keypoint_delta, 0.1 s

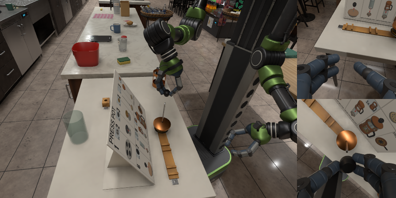R 100 402 566, 0 100 -1, -86 0 50, 19, tips 0 -18 145, 12 18 146, -12 17 147. L 362 546 402, -80 57 -22, -26 1 97, 24, tips 0 21 146, 12 -20 147, -12 -20 146. Base. Camera 642, 3 62 79, 100 -5 0

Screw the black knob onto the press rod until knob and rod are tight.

R496502496489500507514500493t500511496i500490497m500489497 L497502496499500505501500496t500500500i500500500m500500500 B492496501
